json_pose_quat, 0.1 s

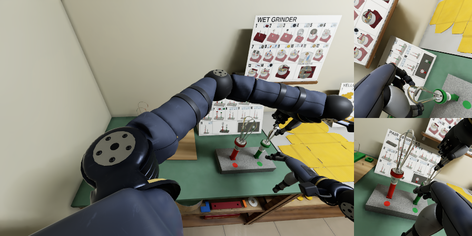R 522 111 189, -8 36 -93, 62 75 23, 96, tips 15 -12 123, 21 106 124, 4 106 125, -13 107 122, -28 104 102. L 657 217 264, -16 21 -96, -80 -61 0, 25, tips 16 -20 124, 15 -73 125, 6 -45 62, -10 -43 56, -22 -42 51. Base. Head 61 42. Camera 91 74 680, 36 65 -67, 88 -48 0
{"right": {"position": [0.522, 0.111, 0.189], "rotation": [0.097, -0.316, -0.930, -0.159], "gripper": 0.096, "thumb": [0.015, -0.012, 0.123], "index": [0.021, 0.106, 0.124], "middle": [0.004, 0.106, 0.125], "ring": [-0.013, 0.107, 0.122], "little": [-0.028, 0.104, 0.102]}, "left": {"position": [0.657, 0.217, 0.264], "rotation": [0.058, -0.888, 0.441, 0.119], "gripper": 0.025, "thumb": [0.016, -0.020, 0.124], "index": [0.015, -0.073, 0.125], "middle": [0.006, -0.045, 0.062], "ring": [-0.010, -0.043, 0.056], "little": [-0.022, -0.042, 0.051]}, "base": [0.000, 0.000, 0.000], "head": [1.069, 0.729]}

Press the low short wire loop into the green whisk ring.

{"left": {"gripper": 0.009, "thumb": [0.016, -0.031, 0.122], "index": [0.016, -0.063, 0.123], "middle": [0.006, -0.044, 0.063], "ring": [-0.011, -0.044, 0.055], "little": [-0.021, -0.041, 0.051]}}
